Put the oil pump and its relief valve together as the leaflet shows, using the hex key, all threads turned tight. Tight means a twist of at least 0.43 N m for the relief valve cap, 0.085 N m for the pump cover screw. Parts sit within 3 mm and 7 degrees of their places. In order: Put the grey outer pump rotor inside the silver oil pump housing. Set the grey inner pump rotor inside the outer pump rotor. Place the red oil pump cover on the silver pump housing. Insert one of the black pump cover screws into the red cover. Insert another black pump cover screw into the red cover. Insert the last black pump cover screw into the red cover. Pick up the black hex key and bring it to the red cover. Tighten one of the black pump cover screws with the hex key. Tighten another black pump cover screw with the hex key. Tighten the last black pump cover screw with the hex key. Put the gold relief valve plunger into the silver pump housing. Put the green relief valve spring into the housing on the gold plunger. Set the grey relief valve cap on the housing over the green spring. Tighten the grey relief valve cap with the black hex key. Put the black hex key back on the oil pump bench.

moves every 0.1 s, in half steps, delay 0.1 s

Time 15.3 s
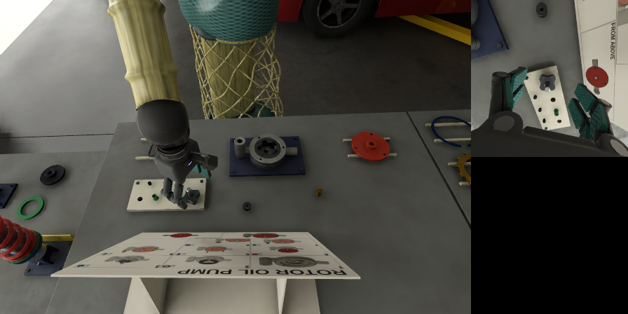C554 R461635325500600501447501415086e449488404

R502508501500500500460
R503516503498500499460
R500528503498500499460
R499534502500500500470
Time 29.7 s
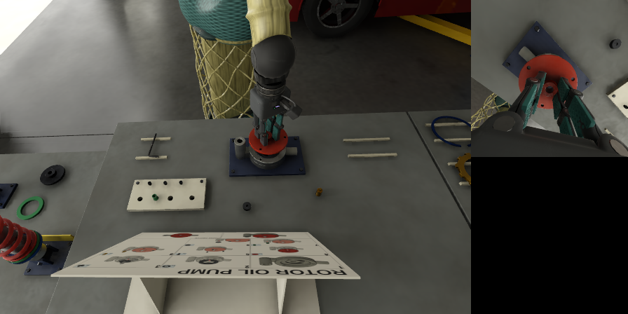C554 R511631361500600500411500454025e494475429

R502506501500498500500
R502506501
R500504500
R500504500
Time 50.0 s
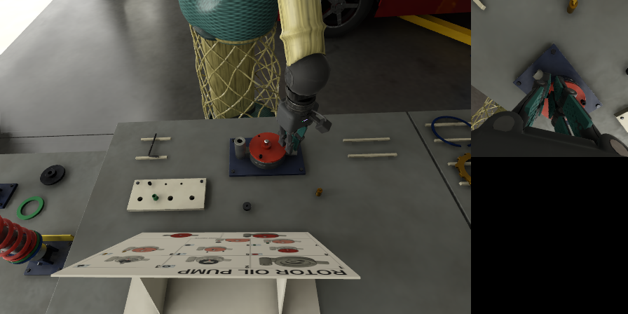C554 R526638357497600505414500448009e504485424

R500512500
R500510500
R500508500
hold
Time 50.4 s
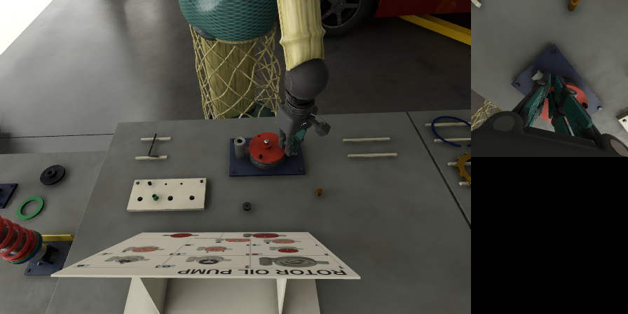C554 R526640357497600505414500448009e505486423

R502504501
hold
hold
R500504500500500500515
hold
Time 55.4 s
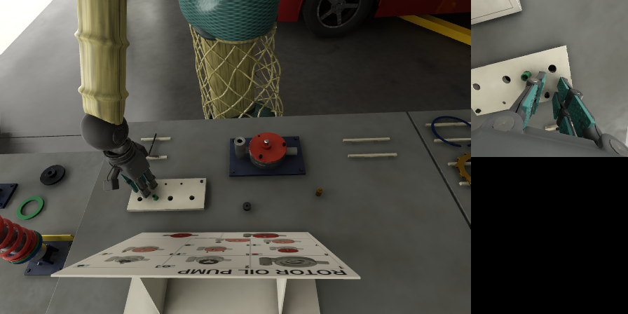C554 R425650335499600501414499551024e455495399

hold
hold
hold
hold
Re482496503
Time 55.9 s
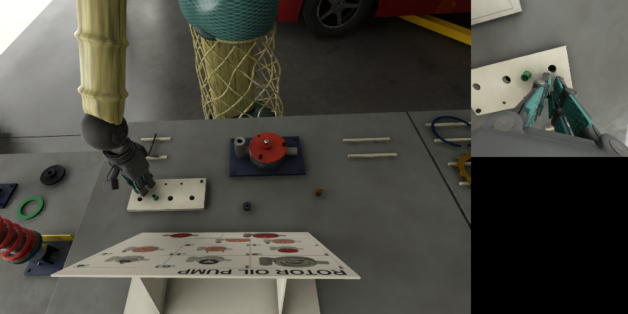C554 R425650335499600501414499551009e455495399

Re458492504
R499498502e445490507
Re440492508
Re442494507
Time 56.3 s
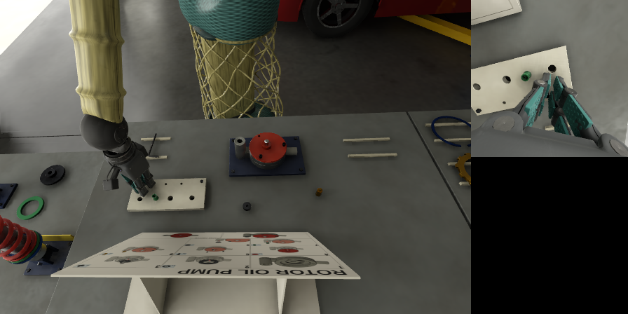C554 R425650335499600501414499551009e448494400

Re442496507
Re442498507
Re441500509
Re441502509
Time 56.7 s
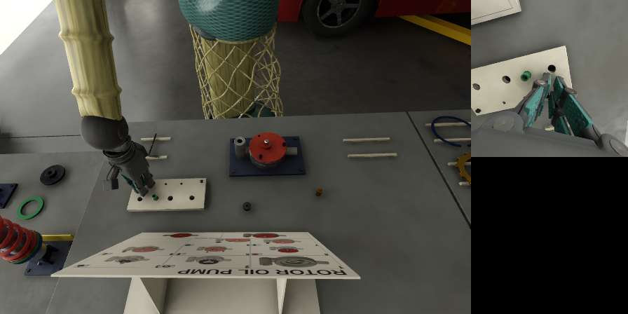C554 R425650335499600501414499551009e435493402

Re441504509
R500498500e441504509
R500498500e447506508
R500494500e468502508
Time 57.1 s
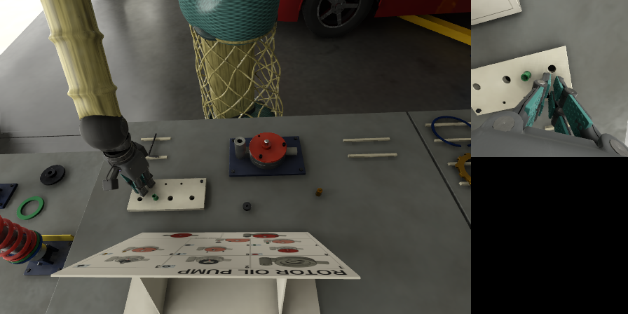C554 R425650335499600501414499551009e422494404

R500488500
R500478500
R503468503
R508458506500504500500
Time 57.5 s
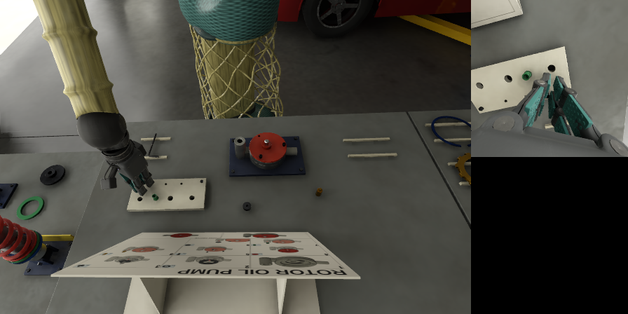C554 R425648335499600501414499551009e418493406

R520452511500510500500
R548454523500520500500
R575458535500532500500
R599464547502542501500
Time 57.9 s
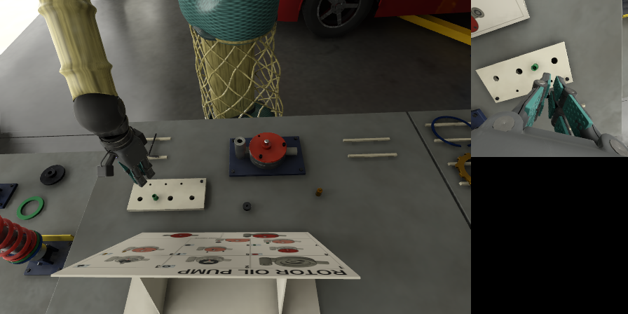C554 R430638337500600500419500558009e423485411

R611470554500550500500e607454527
R617472556500552500500e610458533
R614472556501552498500e611462538
R615472555501552498500e611468544
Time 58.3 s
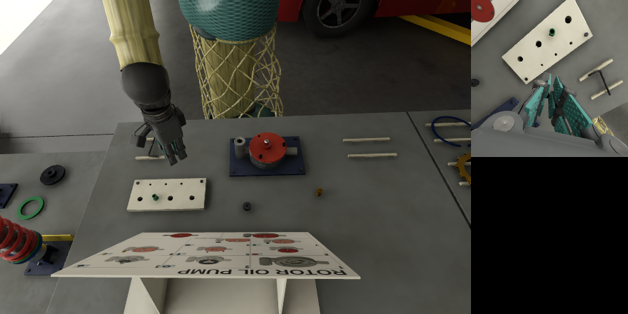C554 R450632347499600500441500581009e447475417

R617474556501552498500e610472548
R617480556500552500500e612478550
R617486556500552500500e611486551
R609498553501550498500e603496548
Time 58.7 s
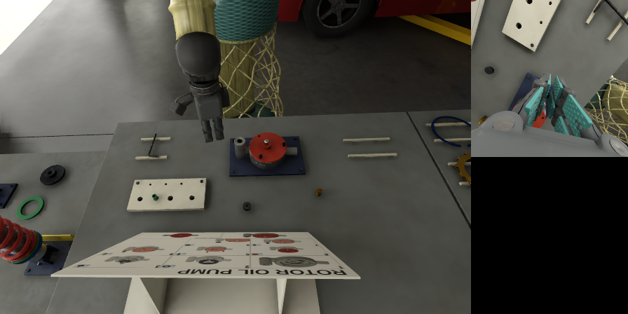C554 R478626360499600500482500598009e473468428

R599510547501544498500e586506537
R572526535501532498500e552514512
R544536522501520498500e530518491
R521540509500510497500e515520479
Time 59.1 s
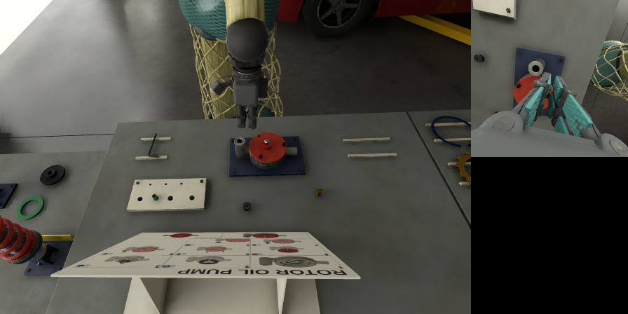C554 R499628370498600500514500599009e493469436

R507536501
R503522500
R502508501
R500502503
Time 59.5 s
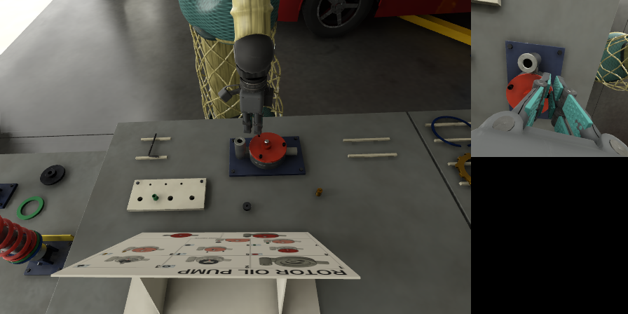C554 R502635371500600500519500598009e495473432

R499500502
hold
hold
hold
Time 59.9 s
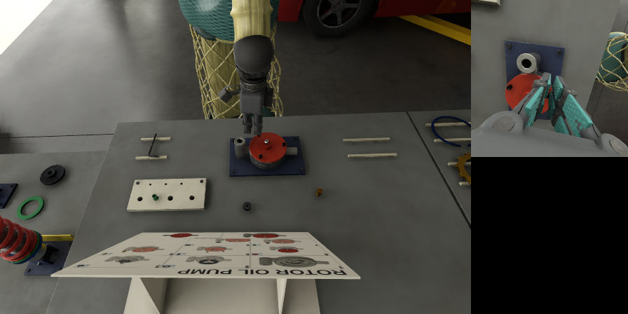C554 R502635372500600500519500598009e495473431

hold
R502502501500500503500
R503504503
R506506502501500506500
R506506502501500506500
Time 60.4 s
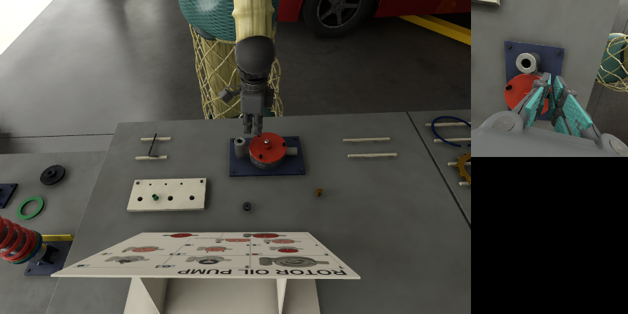C554 R502636372498600501519500598009e497474432

R503506503
R500506500
R497506500
R499508502
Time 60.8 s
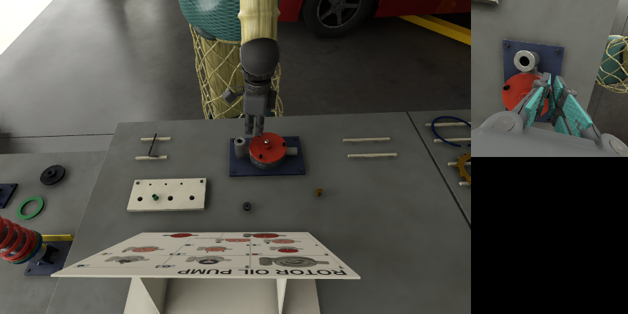C554 R503637372496600501519500598009e500476432

R502510501
R502512501
R500508500
R500504500
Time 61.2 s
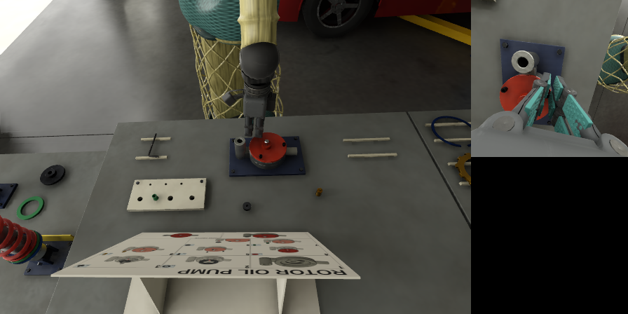C554 R503640372496600501519500598009e501477431

hold
hold
R502502501500500500517
hold
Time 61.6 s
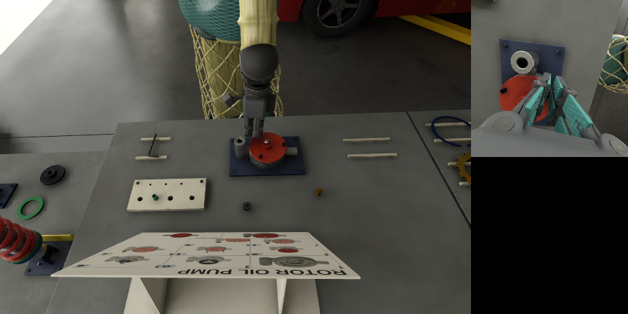C554 R503640372496600501519500598009e501477430

hold
hold
R500494500
R500484500
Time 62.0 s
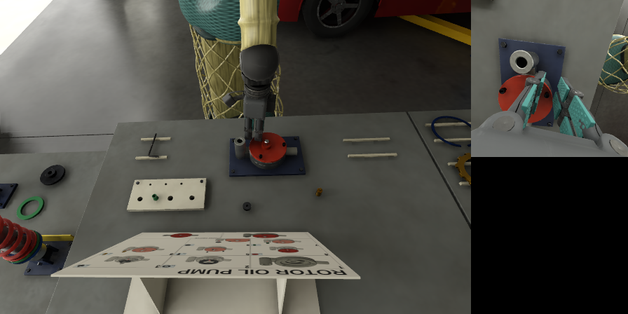C554 R503640372496600501519500598026e501477430

R499470502
R497452500500498500500
R484446500506490499500
R463450501513480497500
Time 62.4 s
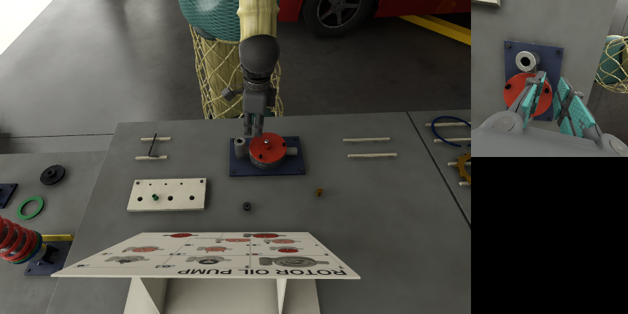C554 R503634372496600501518500598026e500473434

R437466498519466495500
R412484498528450491500e385494451
R396498498534442487500e383512438
R389510500536438481500e381526431
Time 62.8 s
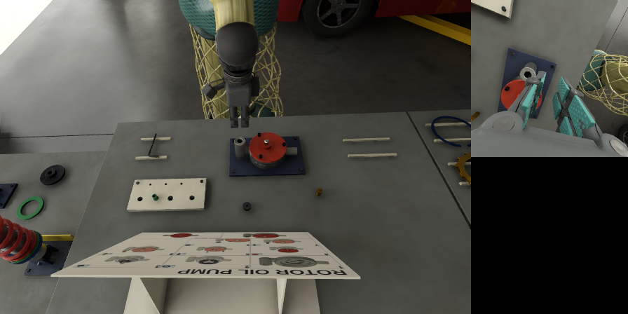C554 R492626372498599511498489599026e481469430

R388520502536436478500e389538430
R383526501534438474500e389550430
R385530499534440468500e389558433
R388532499533442465500
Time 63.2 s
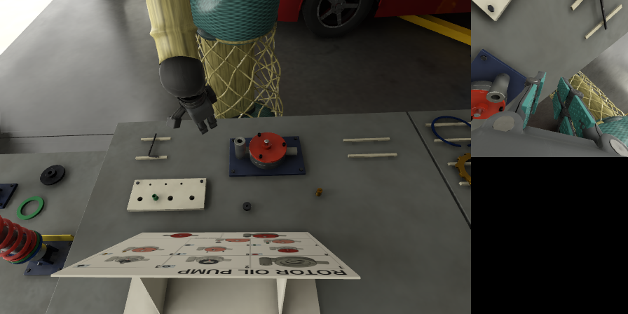C554 R465629372502592539445468577026e456476416

R389530500532446464500
R392530500530450460500
R396530501528452459500
R403530501526458462500
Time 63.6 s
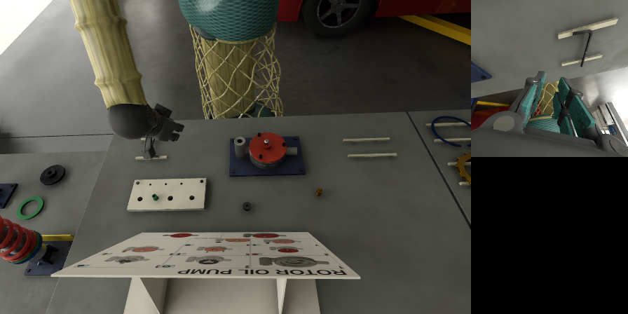C554 R440636372507578562411477539026e427492404

R419530501522466466500
R448526501515476476500
R470520502509486486500
R490510502
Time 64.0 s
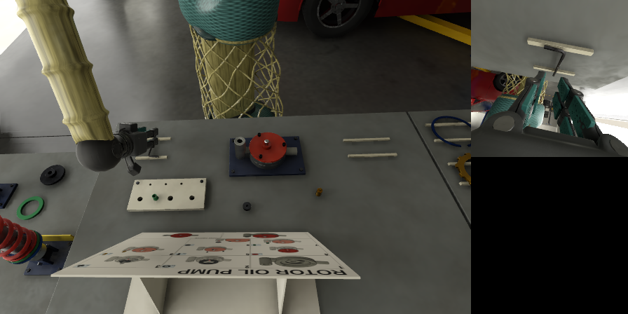C554 R423642372508566575401496514026e409507399

R502504501
R504500501500500500500
hold
hold
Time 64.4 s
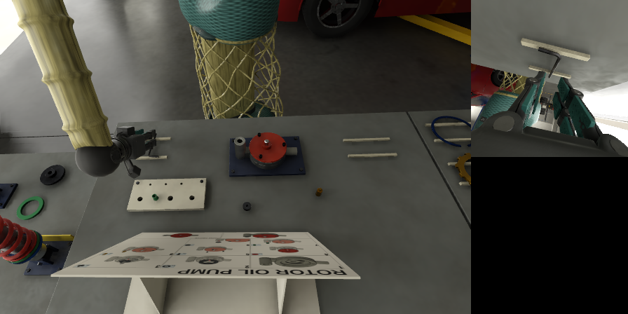C554 R421644372507564577400500510026e408510398

R500504500500500500494
R503508500e495508496
R503516500e497512495
R501520498499500502500e501514493
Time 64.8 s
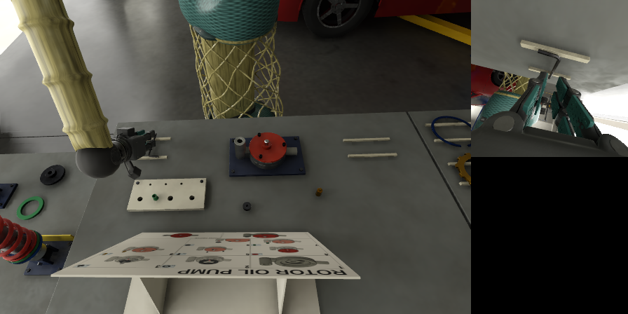C554 R421645372507563577400500510020e408511397

R501520498
R499516502
R500510503
R502504501
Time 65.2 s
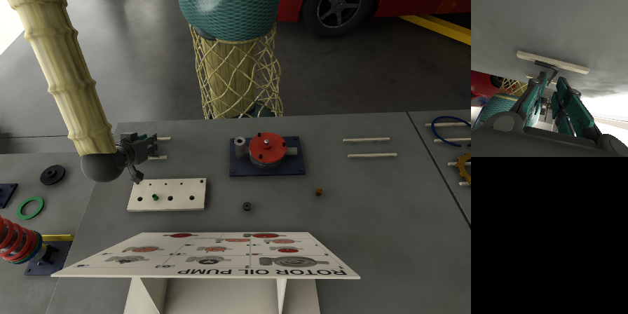C554 R421650372507564577400499509020e408514396

hold
hold
R502498501500500500480
hold
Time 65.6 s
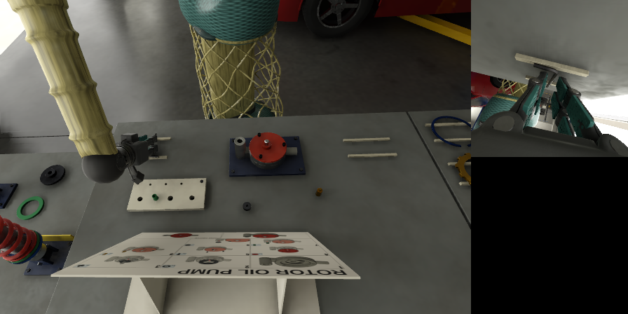C554 R421650372507564577400499510020e408514395

hold
hold
hold
R500496500
R500488500
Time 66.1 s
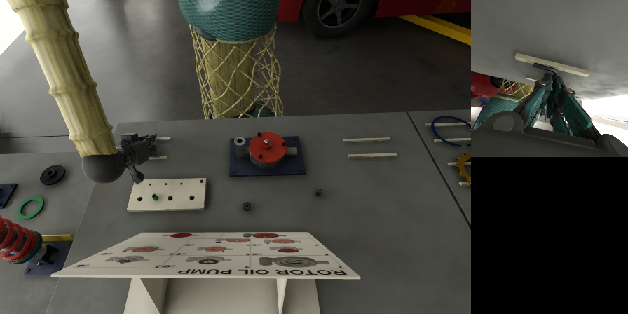C554 R421650372507564577400499510005e408514395

R502474501
R503462503498498499500
R509452502498496493500
R520448501497490485500
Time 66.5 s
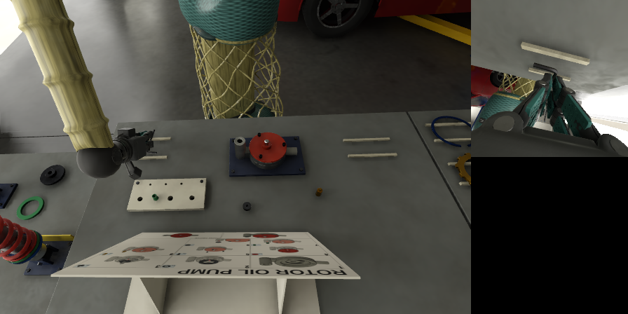C554 R422644372507564576400501509005e408510398

R540452499494478469500
R561458495491468454500
R576464495487460443500e439508525
R583466496483456435500
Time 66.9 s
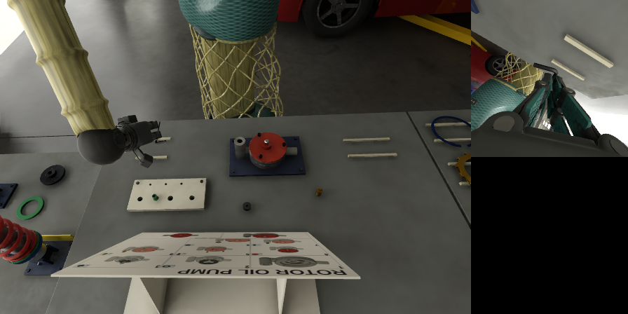C554 R432634371510567574405528488005e402505403

R586466495482454434500
R588466494479452434500
R589468495478450435500
R588468497476450437500
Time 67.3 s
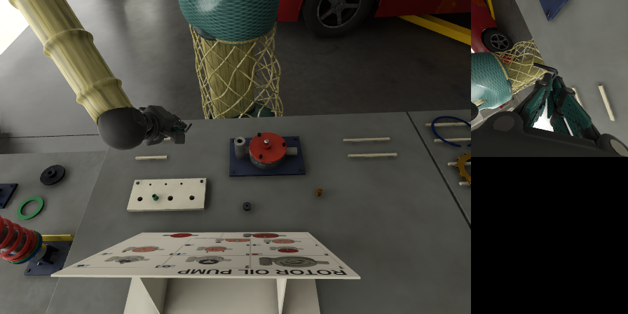C554 R451627370518570569440563451005e389510407

R589470495475450436500
R588472494474450437500
R588476494470448439500
R589484495468448441500
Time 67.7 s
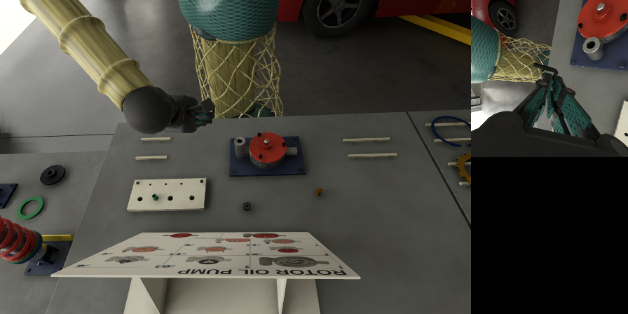C554 R468621369525573564490568427005e383517407

R589492495468448441500
R588500497469448444500
R586504495466448447500
R582506494464450450500e512540476
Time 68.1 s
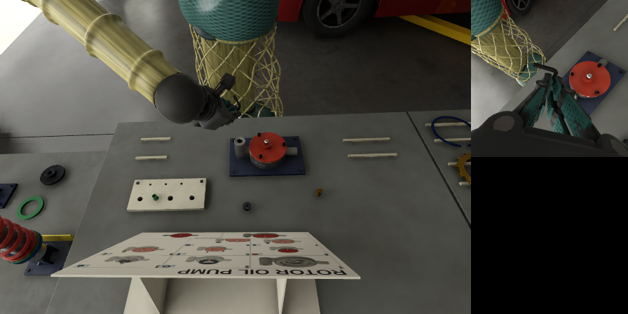C554 R489619367533575557553535423005e384524403

R569516497470460458500
R550528499478472470500
R527534499488484483500
R510532500495494493500
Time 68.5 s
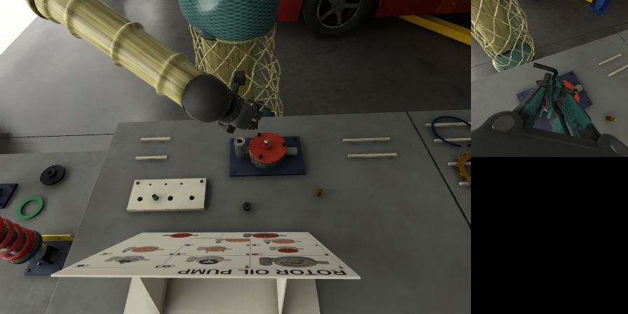C554 R502623366539576552578503437005e387532398

R506522502
R503510503
hold
R499500502
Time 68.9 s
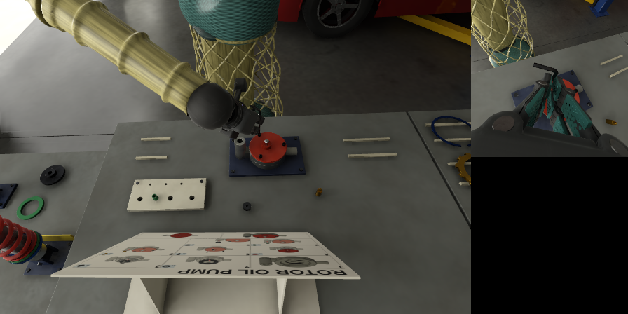C554 R503627366539576551579501438005e388534396

hold
R500500500
hold
hold
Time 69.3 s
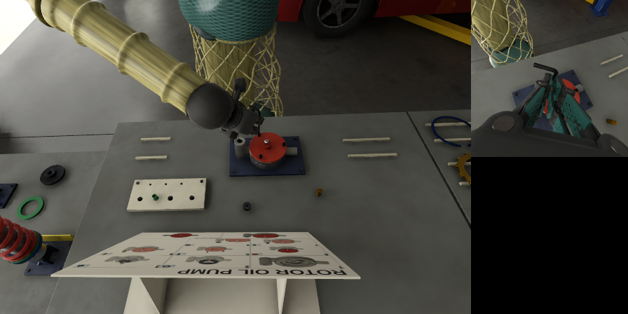C554 R503627366539576551579501438005e388534396

R502500501
R502502501
R502504501
R503504503
R503502503498500499500
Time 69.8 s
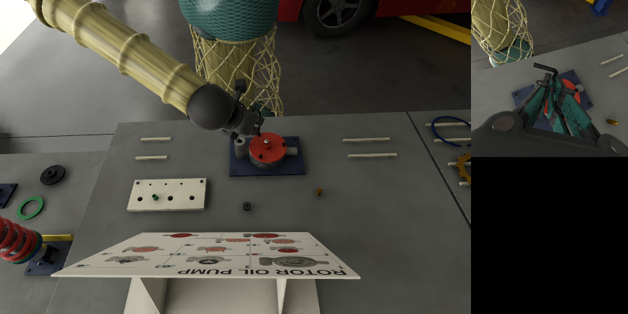C554 R503628366539576551579501438005e388534396

R502502504
R502502504
R502504501
R500504500
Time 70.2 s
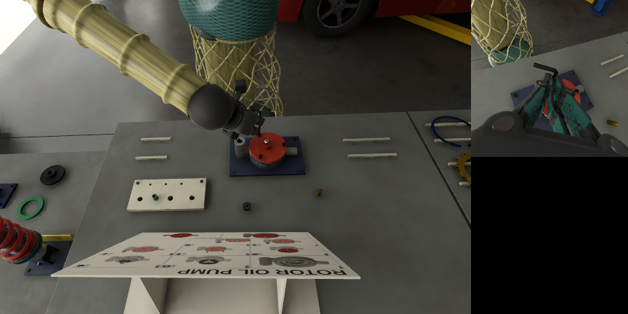C554 R503628367540576551579500438005e388535396

R500506500
R499502502498500496500
R497502503497500495500
R500500503495500496500
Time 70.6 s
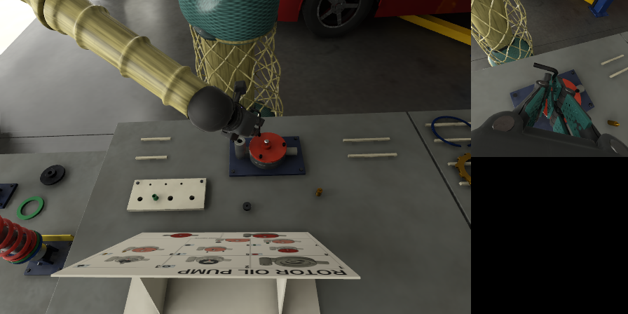C554 R503629367541576551579499438005e388535396

hold
hold
R502502501500500500522
hold
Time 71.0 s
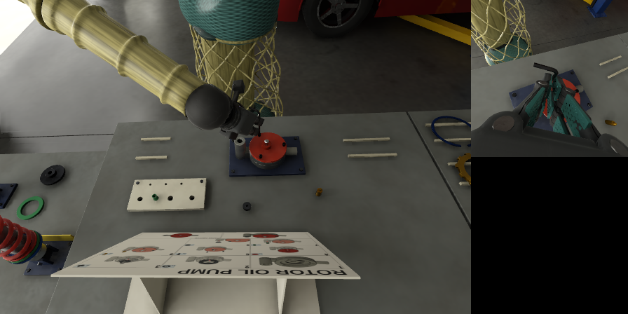C554 R503629367542576549579497438005e386536397

hold
hold
R500496500
R495494496
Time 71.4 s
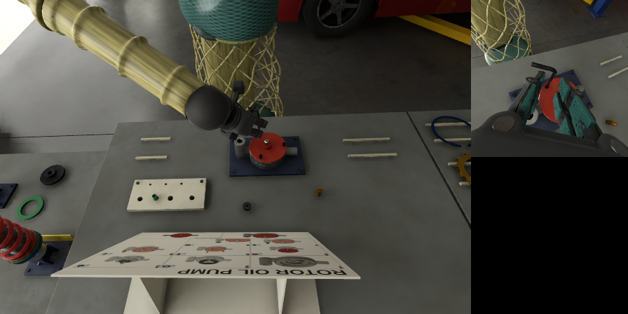C554 R503629367542576549579497438028e386536397

R489488491
R481480482
R475472477497496500500
R477464481487486497500
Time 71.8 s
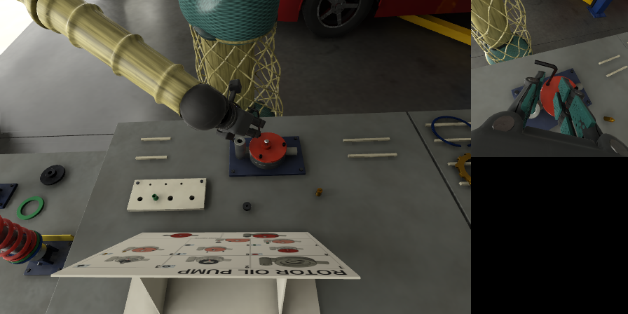C554 R500627365542576549579497438028e385535398

R485460490477474494500
R493456499462460493500
R501454508454446491500e487480516
R506456512451440491500
